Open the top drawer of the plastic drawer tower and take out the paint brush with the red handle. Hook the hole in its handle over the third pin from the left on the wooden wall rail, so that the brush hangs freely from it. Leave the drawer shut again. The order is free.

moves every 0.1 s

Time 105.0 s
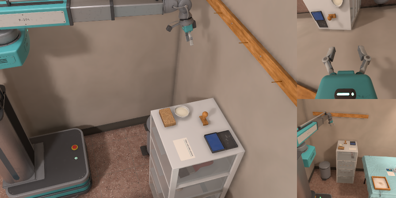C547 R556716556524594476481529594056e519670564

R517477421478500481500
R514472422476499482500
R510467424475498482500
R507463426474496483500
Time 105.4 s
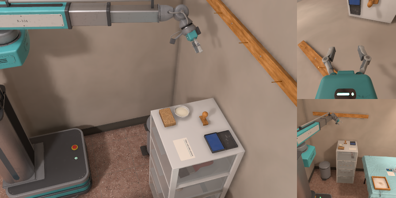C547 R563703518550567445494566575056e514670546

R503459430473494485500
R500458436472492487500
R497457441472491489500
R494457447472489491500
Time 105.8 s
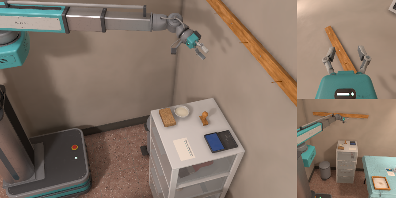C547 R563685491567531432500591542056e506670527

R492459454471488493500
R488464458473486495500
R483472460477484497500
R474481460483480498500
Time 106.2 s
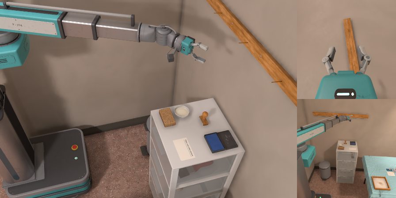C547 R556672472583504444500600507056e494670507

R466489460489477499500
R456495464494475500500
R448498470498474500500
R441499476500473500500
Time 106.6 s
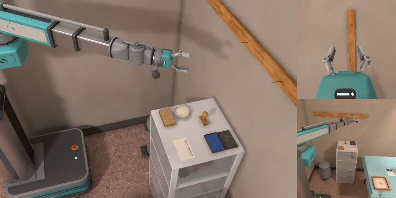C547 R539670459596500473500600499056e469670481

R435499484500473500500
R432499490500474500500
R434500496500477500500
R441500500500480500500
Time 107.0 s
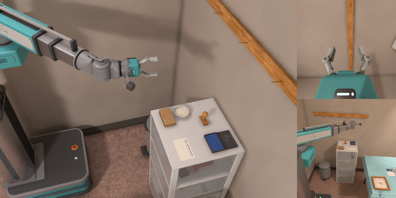C547 R510670453599501511500600499056e440670462

R457499502500486499500
R474499502500491499500
R489500502
hold
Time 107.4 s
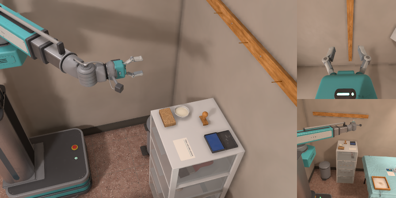C547 R496670454597500526500600499056e429670457

hold
hold
R500502500
R500505500
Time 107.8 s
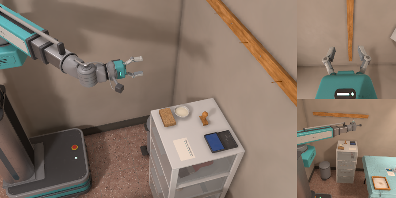C547 R496671454597500526500600499056e429670457

R500508500e500508499
R500511500e501510499
R500514500e501514499
R500517500e501517499
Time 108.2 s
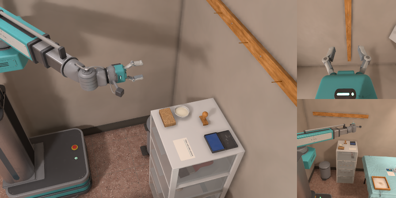C547 R496676454597500526500600499056e429675457

R500520500e501519499
R500523500e501521499
R500526500e501522499
R500528500e501522499
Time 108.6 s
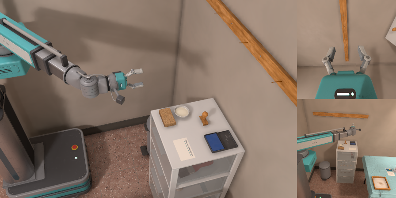C547 R496686454597501526499600499056e429685457

R500527500e501522499
R500526500e501521499
R500525500e501521499
R500525500e501521499
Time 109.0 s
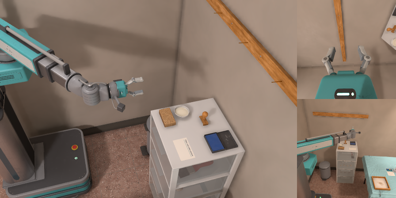C547 R496696454597502526498600499056e429695457

R500525500e501521499
R500524500e501521499
R500524500e501521499
R500525500e501521499
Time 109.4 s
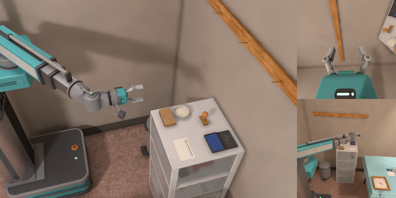C547 R496707454597502526499600499056e429705457

R500525500e501522499
R500525500e501521500
R500525500e501521500
R500524500e501521499
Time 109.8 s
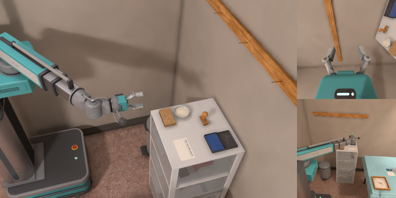C547 R496717454597502526498600499056e429715457

R500524500e500521499
R500525500e500522499
R500526500e500522500
R500526500e500521500
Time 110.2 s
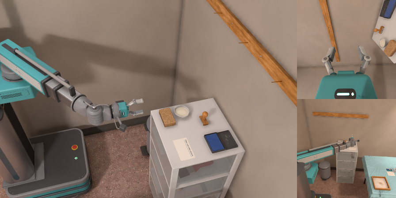C547 R496726454597502526498600499056e429725457

R500525500e500521500
R500525500e500521500
R500525500e500521500
R500525500e500522500
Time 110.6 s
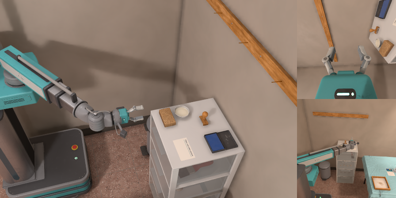C547 R496737454597502526498600499056e429735457

R500524500e500521500
R500525500e500521500
R500524500e500521500
R500524500e500521500
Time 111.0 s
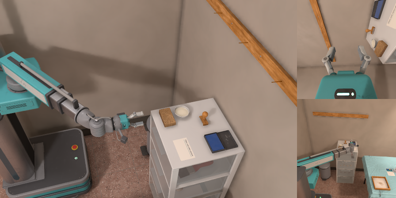C547 R496747454597502526499600499056e429745457

R500524500e500521500
R500525500e500521500
R500525500e500521500
R500525500e500522500
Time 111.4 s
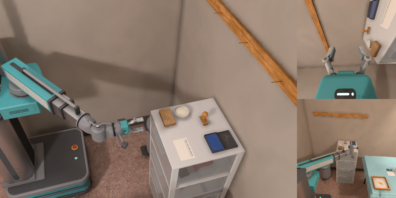C547 R496757454597502526499600499056e429755457

R500525500e500521500
R500524500e500522500
R500521500e500521500
R500518500e500521500
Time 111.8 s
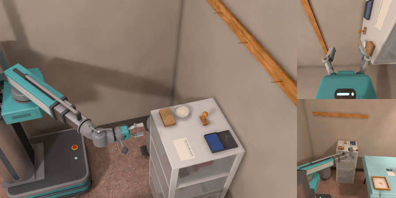C547 R496766454597501526500600499056e429765457

R500514500e500516500
R500510500e500510500
R500506500e500505500
hold
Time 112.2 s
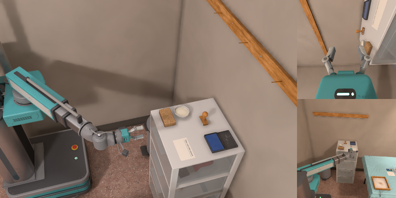C547 R496770454597500526500600499056e429770457

hold
hold
R500502500
R500507500e500506500
R500512500e500512500
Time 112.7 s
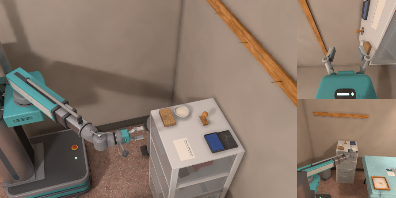C547 R496772454597500526500600499056e429771457

R500517500e500517500
R500522500e500520500
R500527500e500522500
R500528500e500522500
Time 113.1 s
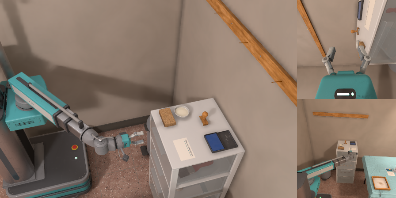C547 R496782454597501526499600499056e429780457

R500526500e500522500
R500526500e500521500
R500525500e500521500
R500524500e500522500
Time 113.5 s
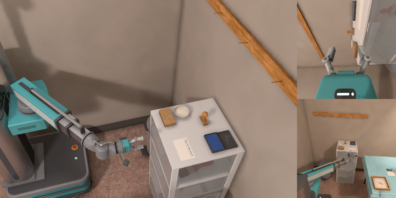C547 R496792454597502526499600499056e429790457

R500525500e500522500
R500525500e500521500
R500525500e500522500
R500525500e500521500
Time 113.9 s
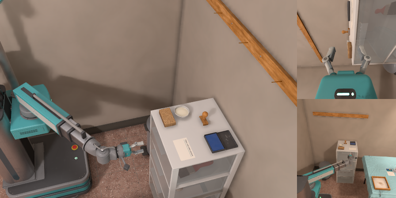C547 R496802454597502526498600499056e429800457

R500524500e500521500
R500524500e500521500
R500525500e500522500
R500524500e500521500
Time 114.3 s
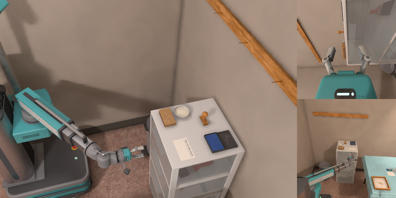C547 R496812454597502526499600499056e429810457

R500520500e500521500
R500514500e500517500
R500506500
hold
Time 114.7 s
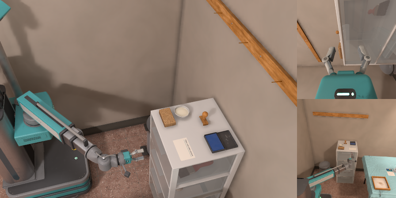C547 R496817454597500526500600499056e429817457

hold
hold
R501500501
R505501503
R512501506
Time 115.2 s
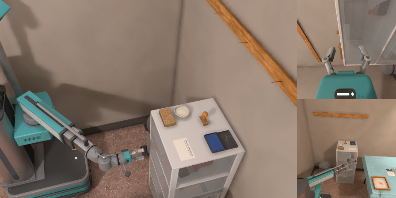C547 R497817454597500526500600499056e430817457

R522500510500499500500
R529500514
R531500515
R530500514501500500500
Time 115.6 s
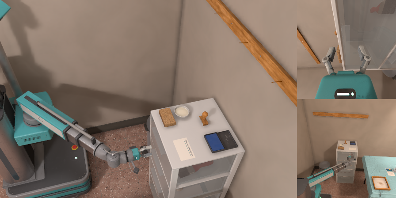C547 R507817459596500527500600499056e441817461

R525500510
R519500506
R512500504
R507500502
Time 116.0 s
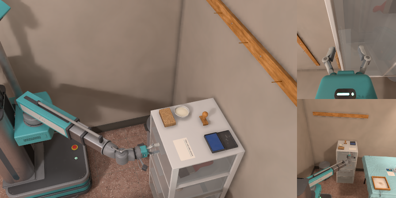C547 R517817463596500527500600500056e449817463

R503500501
hold
hold
R500500500500500500460
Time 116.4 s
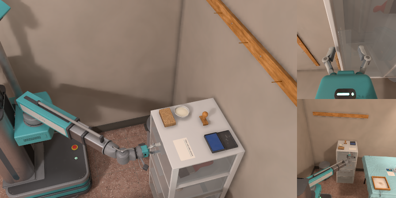C547 R518817464596500527500600500056e450817463

R500500500500500500460
R500500500500500500460
R500500500500500500460
R500500500500500500460
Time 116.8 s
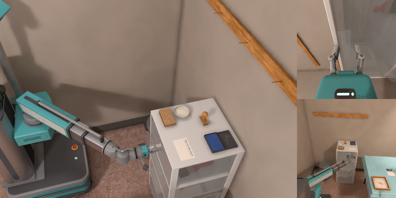C547 R519817464596500527500600500036e450817463

R500500500500500500464
hold
hold
hold
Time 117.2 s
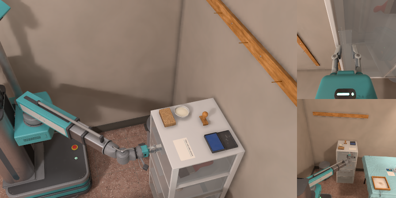C547 R518817464596500527500600500024e450817463

hold
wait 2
R497501499
R494501498
R489501496
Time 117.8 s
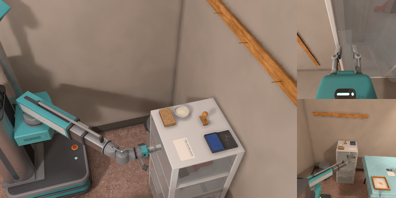C547 R518817463596500527500600500023e449817463

R481501494
R472501491
R466501490
R461501488
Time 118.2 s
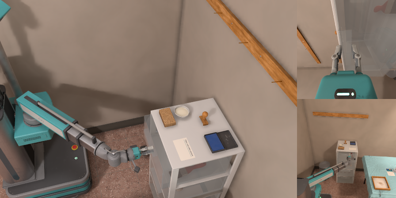C547 R508817461596500527501600500023e440817461

R457501487
R456501487500500501500
R456501487
R455501486
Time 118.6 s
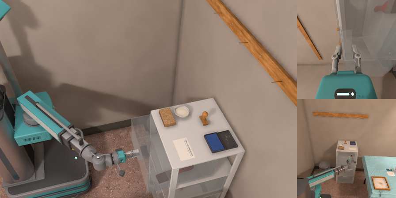C547 R487817455596499527501600500023e423817458

R455501486
R456501487
R456501487
R456501487
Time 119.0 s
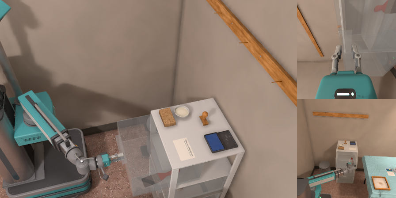C547 R470817450596500527501600500023e406817455

R457501487
R461501488
R465501489
R472501491
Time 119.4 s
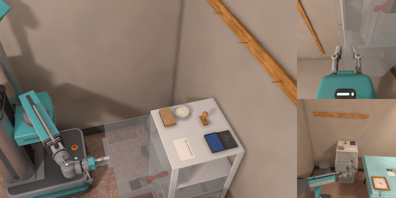C547 R453817445596500528500600500023e391817452

R478501493
R486501496
R492501497
R496501498
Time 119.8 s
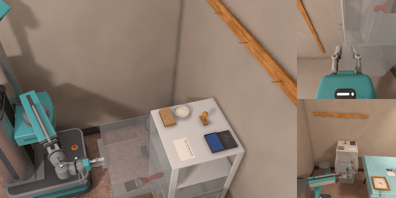C547 R446817443596500528500600500023e385817451

R498501499
hold
hold
R499501499500501501519
hold
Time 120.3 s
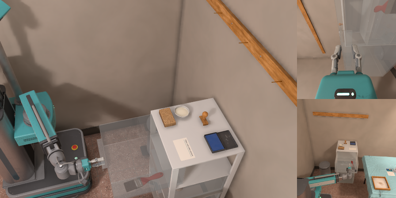C547 R446817443596500527500600500028e385817451

hold
hold
hold
hold
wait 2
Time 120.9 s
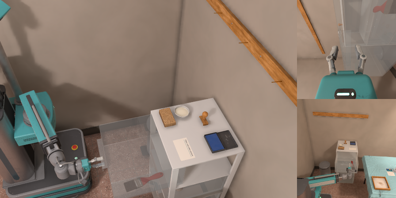C547 R446817443596500527500600500043e385817451

R499500500
R495500498
R490500496
R486500495
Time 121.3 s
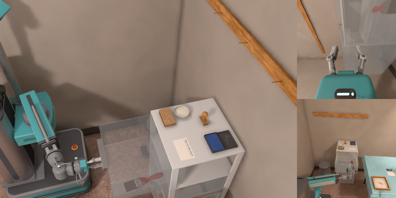C547 R443817442596501527500600500043e383817450

R485500495
R488499495
R494499497
R498500499
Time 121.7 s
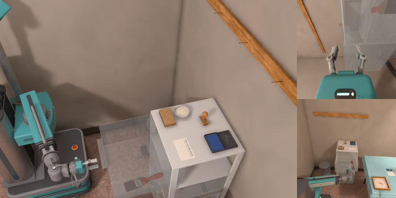C547 R438817440596500527500600500043e379817449

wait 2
R500499500
R500496500e500497499
R500491500e500491499
R500484500e500484499
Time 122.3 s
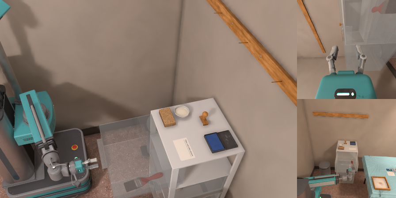C547 R438816440596500527500600500043e379815449

R500478500e500480499
R500473500e500478499
R500471500e500478499
R500472500e500479499
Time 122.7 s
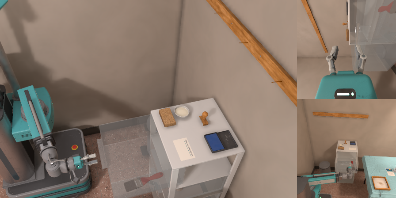C547 R438806440596499527501600500043e379805449

R500475500e500479499
R500475500e500479499
R500475500e500478499
R500474500e500478500
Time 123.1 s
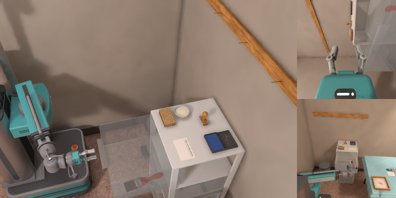C547 R438796440596498527502600500043e379795449

R500475500e500479500
R500476500e500479500
R500476500e500478500
R500477500e500478500
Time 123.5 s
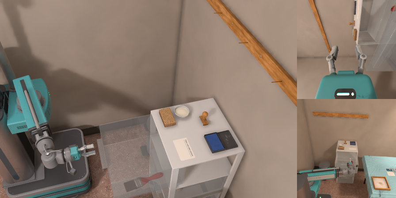C547 R438785440596499527501600500043e379785449

R500481500e500479500
R500488500e500486500
R500495500
hold
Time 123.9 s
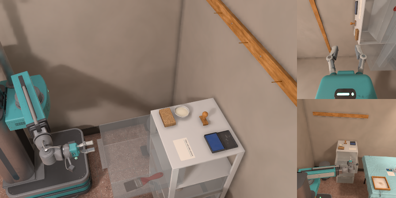C547 R438779440596501527499600500043e379779449

hold
hold
R508501499500500501460
R518503498500500502460
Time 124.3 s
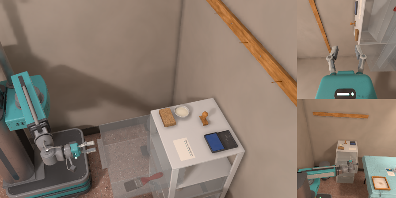C547 R441780440596501527499600500040e380779449

R531505496500499504460
R543507496501499505463
R556510498500500506500
R563511501499500506500
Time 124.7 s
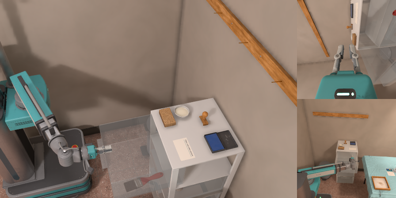C547 R462783439596509528491600500009e396779446

R566511503499500506500
R566510506499500505500
R565509511499500505500
R565509514498501505500
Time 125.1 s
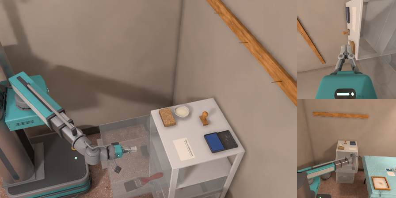C547 R487787442595516528484599498000e423779446

R564507518498501504500
R563507520498500504500
R561507521498500504500
R558507521497500504500
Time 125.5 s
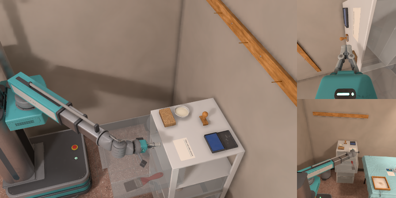C547 R518791451593523527477597495000e449779451

R553509519497500505500
R548511515498500506500
R545512511498500507500
R542512509498500507500
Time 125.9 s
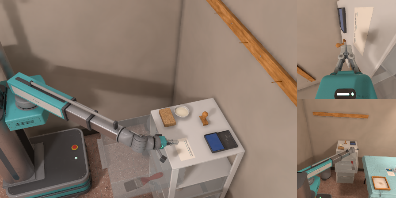C547 R540796457591533526468594491000e471779456

R537511507498500507500
R531509507498500506500
R522506505498500504500
R513503503499500502500
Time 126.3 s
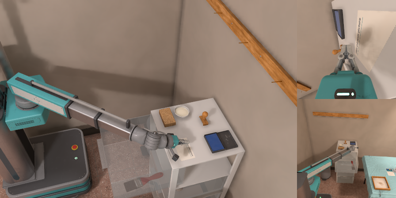C547 R552799460588541525461591488000e486779459

R506501501
R502501500500500501500
hold
hold
R500504500499500503500
